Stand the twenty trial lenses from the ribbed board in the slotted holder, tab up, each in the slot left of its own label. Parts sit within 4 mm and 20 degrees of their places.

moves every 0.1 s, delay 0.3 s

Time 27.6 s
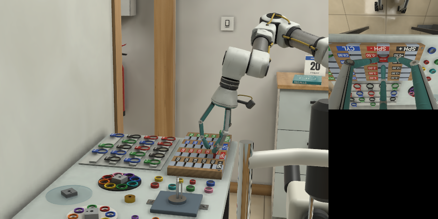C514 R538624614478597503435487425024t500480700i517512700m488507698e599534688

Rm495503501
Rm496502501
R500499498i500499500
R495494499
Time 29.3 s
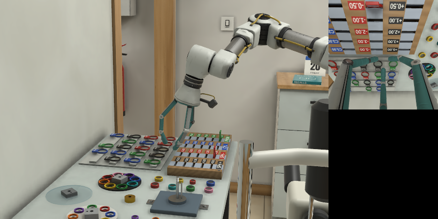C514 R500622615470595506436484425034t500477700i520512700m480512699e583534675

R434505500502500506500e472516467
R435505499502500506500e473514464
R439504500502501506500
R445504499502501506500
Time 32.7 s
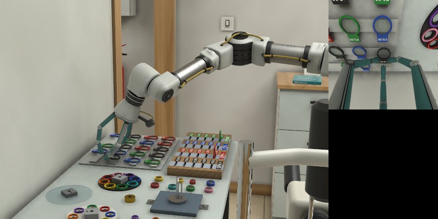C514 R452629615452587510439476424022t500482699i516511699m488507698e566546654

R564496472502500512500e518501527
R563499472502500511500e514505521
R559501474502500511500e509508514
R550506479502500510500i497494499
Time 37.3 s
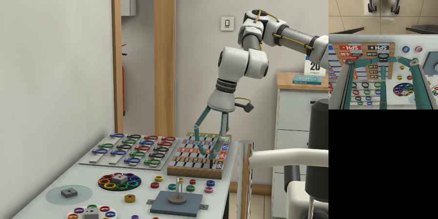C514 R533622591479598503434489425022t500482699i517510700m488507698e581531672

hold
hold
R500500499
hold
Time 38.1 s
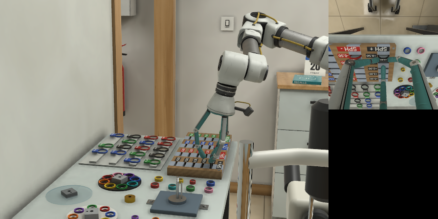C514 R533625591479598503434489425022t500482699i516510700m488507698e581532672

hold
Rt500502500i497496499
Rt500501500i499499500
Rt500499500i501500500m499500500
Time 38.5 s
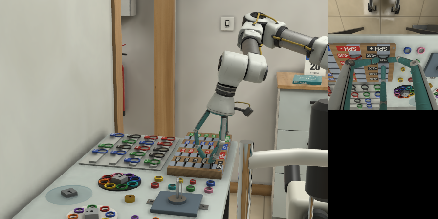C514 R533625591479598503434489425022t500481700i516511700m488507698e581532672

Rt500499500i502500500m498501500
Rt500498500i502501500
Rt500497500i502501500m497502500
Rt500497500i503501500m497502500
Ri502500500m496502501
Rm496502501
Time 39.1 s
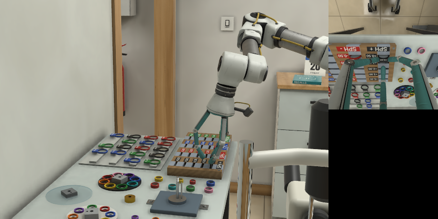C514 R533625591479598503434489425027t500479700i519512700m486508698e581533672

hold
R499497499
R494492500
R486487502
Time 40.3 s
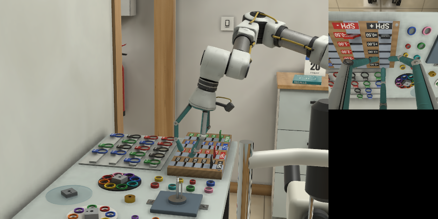C514 R513622597474596505435486425033t500477700i521512700m481511699e579533670

R435506522503500509500
R436507521502500509500
R440506520502501508500e486514485
R447505518502501507500e488512486
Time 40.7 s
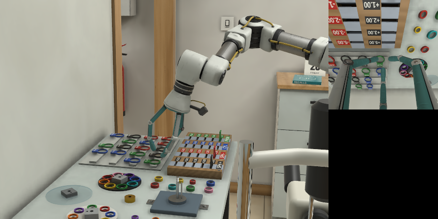C514 R491624605466594507436482425033t500477700i521512700m481511699e576537667

R460503513502500506500
R473501509
R485500504
hold
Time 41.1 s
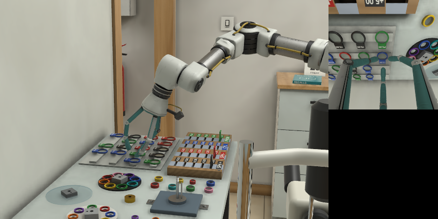C514 R472626611459591509437479425033t500477700i521512700m481511699e571540662

hold
hold
hold
hold
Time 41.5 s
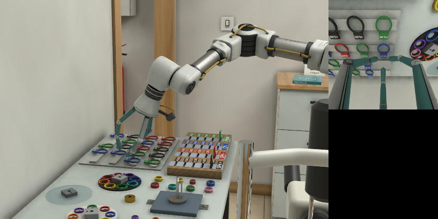C514 R468626612458590509438479424033t500477700i521512700m481511699e570542661

hold
R502498498
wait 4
R499503500
R498508500500501501500
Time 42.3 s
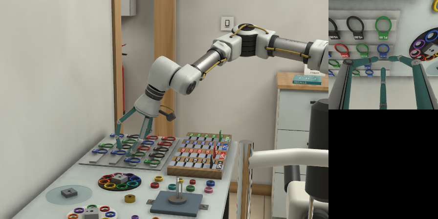C514 R468626612457590509438479424033t500477700i521512700m481511699e571542661

R497514500
R496516500
R497515499
R499512499
hold
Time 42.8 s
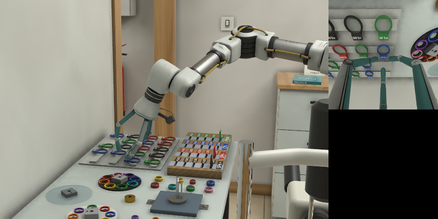C514 R467630612457590509438478425033t500477700i521512700m481511699e570544660

hold
R501500499
Rt500503500i497498500m502499501
Rt500506500i495497500m503498501
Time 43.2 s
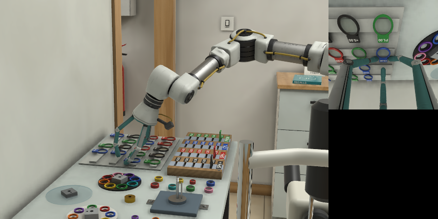C514 R467633612457590509438478425033t500477700i520512700m481511699e569546660

Rm504498500
Rt500503499i496497499m504498499
R501498499t500503498i495496498m505497498
R502492499500500502500t500505498i493494497m505497498
R504485501501500505500t500505499i494495498
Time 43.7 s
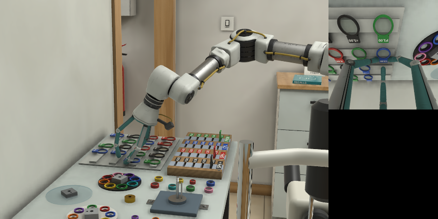C514 R467633612457590509438478425026t500481700i517511700m484509700e569546660

R510481507502500508500i495494498
R517481516502500510500e520491527
R527485528502500511500
R536489538502500511500
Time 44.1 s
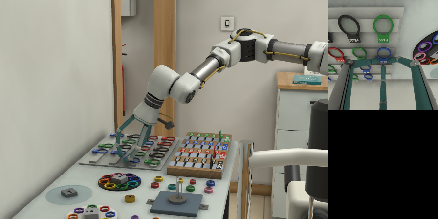C514 R467631613454588510438476425020t500482699i515511699m489506698e571545663

R542493545502500511500
R544496548502500510500
R544498548502500509500e554512548
R543499547502500509500i496493498e557511544
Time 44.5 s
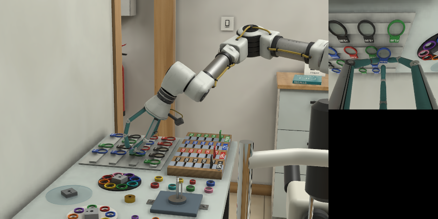C514 R475626622444582512441471424020t500482699i515511699m489506698e583544677

R539500541502500508500
R536501533502500508500
R532507520502500507500
R529512508502500507500
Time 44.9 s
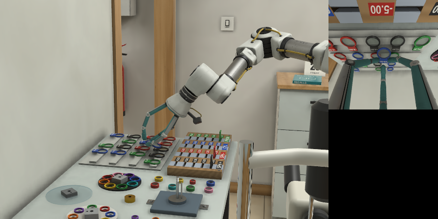C514 R488625638436575513445466424020t500482699i516511699m489506698e600547692

R523513500502500505500
R518511496
R513504496
R510497497
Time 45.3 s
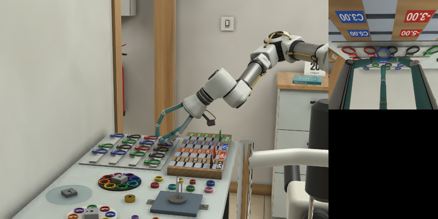C514 R498627646430570515448464423020t500482699i516511699m489506698e610553698

R508491498500500498500
R508487498499500494500
R508485497497500487500i497493499e499474498
R509484497496500481500e495465495
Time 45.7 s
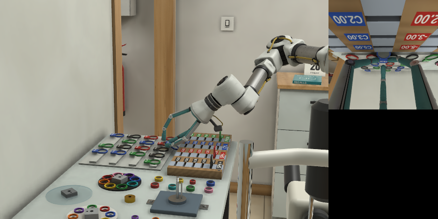C514 R502629645429568515448463423020t500482699i516511699m489506698e612555699

R510482496495500476500
R511483496494500474500
R512484495494500474500i494494498
R514486495494500474500
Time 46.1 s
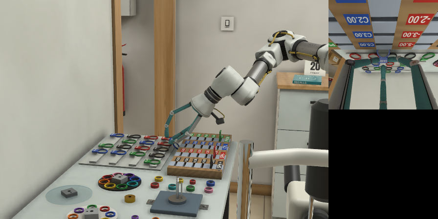C514 R505625645439578513444469424021t500482699i517510700m489506698e611545697

R515487494494500474500
R518489494495500475500
R526491491496500482500e495485493
R536493490
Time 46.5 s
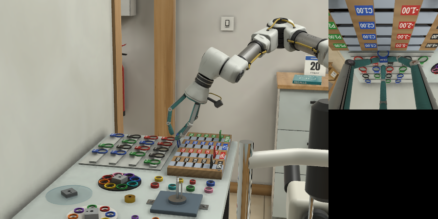C514 R510622644463593508437481425021t500482699i517510700m489506698e607535693

R547494488
R554495487
R555496487e532500515
R552496487
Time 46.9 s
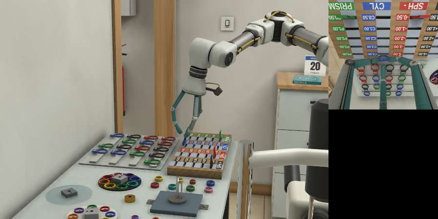C514 R520620641481598504434490426021t500482699i517510700m489506698e607531693

R542496490
R531497492
R517498495
hold
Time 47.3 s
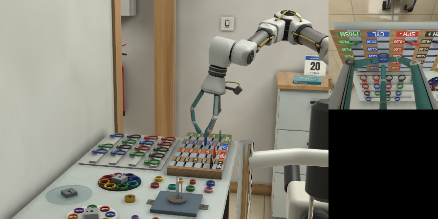C514 R537618637481598504434490426021t500482699i517510700m489506698e617531697

hold
hold
hold
R501500499
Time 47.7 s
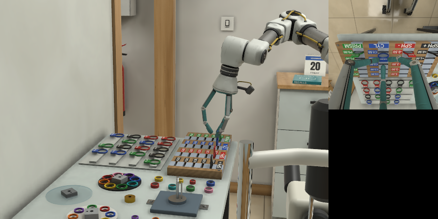C514 R542618636481598504434490426021t500482699i517510700m489506698e619531698

R501501499498500500500
R501503500
R501504500
R501504499
R500505498
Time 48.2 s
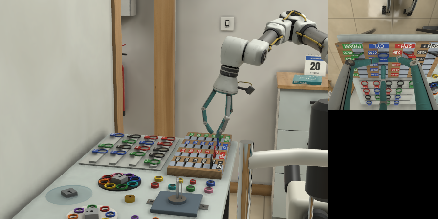C514 R543619636481598503434490426021t500482699i517510700m489506698e620532698

R500506498t500504499i494494497
R500506499
R501506499
R501506499
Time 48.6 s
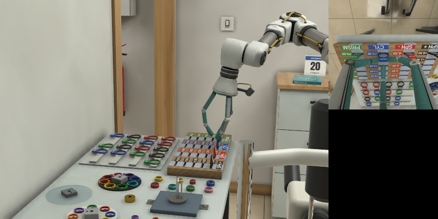C514 R543621636482598502434489426021t500482699i517510700m489506698e619533699

R501507499
R500507499
hold
hold
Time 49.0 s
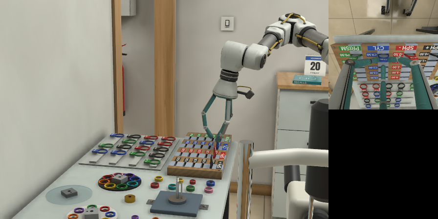C514 R543623636482598502434489426020t500482699i516510699m489506698e619534699

hold
hold
Rt500503499i497497499
Rt500501500i500499500
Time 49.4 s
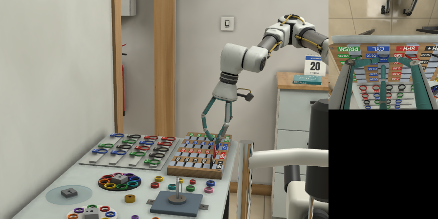C514 R542624636481598502434489426020t500482699i516510699m489506698e619535699

Rt500499500i501500500m499500500
Rt500498500i501500500m498501500
Rt500497500i502501500m497502500
Rt500497500i502501500m497502500
Ri502501500m496502500
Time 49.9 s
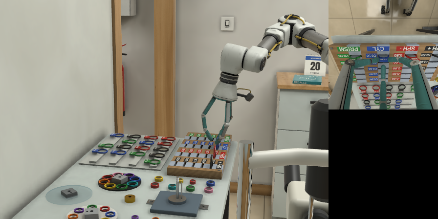C514 R542624636481598502434489426022t500481700i518511700m489506698e619535699

Ri501500500m495503501
R499497499t500499500m495503502
R493491500
R485487502
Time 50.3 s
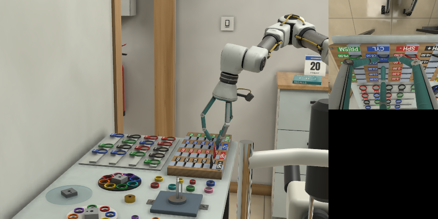C514 R542624636481598502434489426030t500477700i520512700m485509698e619535699

R477485503500500501500
R466488504501500502500e485492492
R455494505501501504500m499501500e478495489
R445499506502501505500e472498487
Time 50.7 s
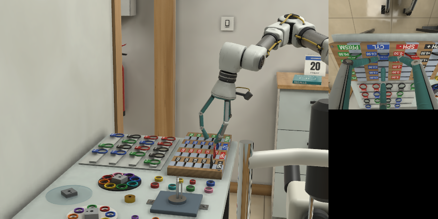C514 R540622637481598502434489426033t500477700i520512700m481511700e617534698

R439503506502500506500e468503485
R437505507502500506500e467505484
R436505507502500507500e466506482
R436505507502500507500e467508482
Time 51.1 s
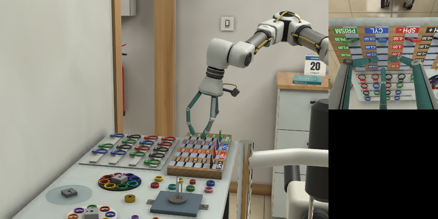C514 R525620639478598503434487426034t500477700i520512700m480512700e609532693

R436505507502500507500e467509481
R436504507502500507500e467511479
R435505507502500508500e468511478
R435504507502500508500
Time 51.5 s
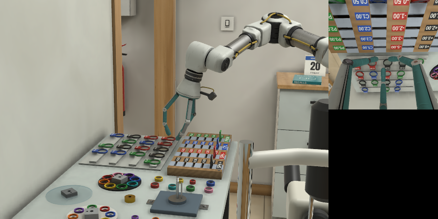C514 R504622641472596505435485426034t500477700i520512700m480512700e597534687

R436504507502500508500
R438503507502500507500
R443504506502500507500
R452503505502500506500e473513474
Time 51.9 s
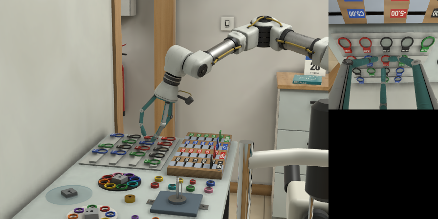C514 R482624644465593507436481426034t500477700i520512700m480512700e586537679

R464502503
R477501502502500503500
R488500500501500502500
R496500500
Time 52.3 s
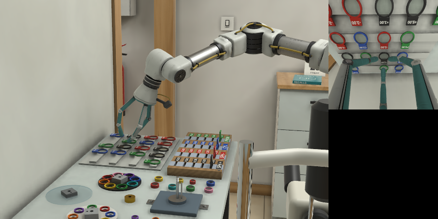C514 R463626646459591508437479425034t500477700i520512700m480512700e577542671

hold
hold
hold
R498507499
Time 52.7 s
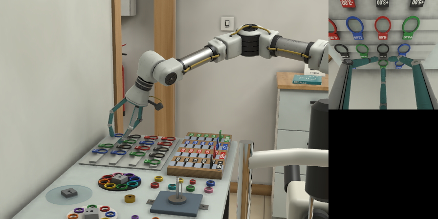C514 R458626647458590509437478425034t500477700i520512700m480512700e576542669

R496515499
R496520499
R497518499501500501500
R500511499
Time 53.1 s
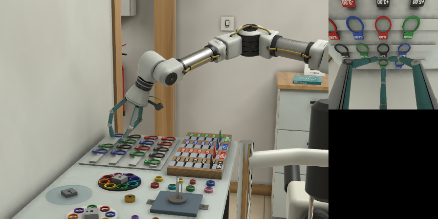C514 R458627647457590509438478425034t500477700i520512700m480512700e575544668

hold
hold
Rt500503500i498498500m502498500
Rt500505500i496497500m504497500
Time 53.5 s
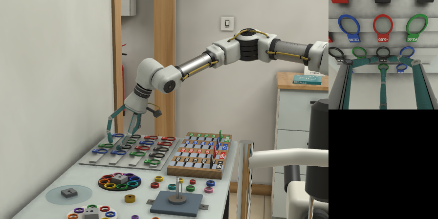C514 R457633647457590510438478425034t500477700i520512700m480512700e574547668

Rt500505500i496497500m504497500
Rt500501500i498499500m502499500
Rt500503498i495496498m504498498
hold
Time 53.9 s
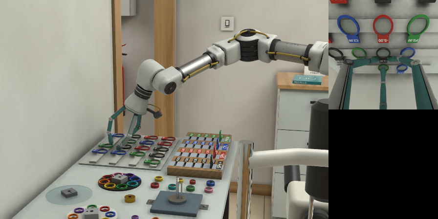C514 R457633647457590510438478425027t500480700i518510700m482510700e575547668

R501497498t500505499i494495498m504498499
R502491497501500503500
R504483494501500505500i496495499
R511480485502500509500
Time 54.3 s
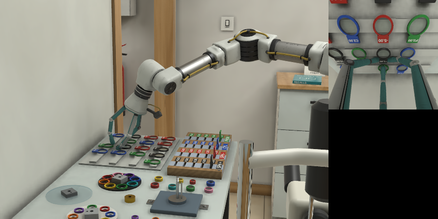C514 R457633647457590510438478425023t500481699i516510699m486508698e575547668

R519480473502500511500e516489517
R529486457502499512500
R535490445502499511500
R539495437502499510500
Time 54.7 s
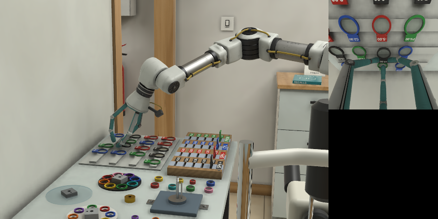C514 R458628645452587511439475425021t500482699i516511700m488507698e578544672

R539497435502500509500
R539498435502500509500e493505493
R539498436502500508500i496493498e489504488
R538499440502500508500e487506486
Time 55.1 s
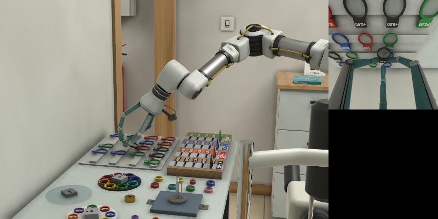C514 R469625629441580513443470424021t500482699i516511700m488507698e580543675

R536501446501500507500e487509486
R533507459501500508500e490514490
R531511473501500508500
R526514485
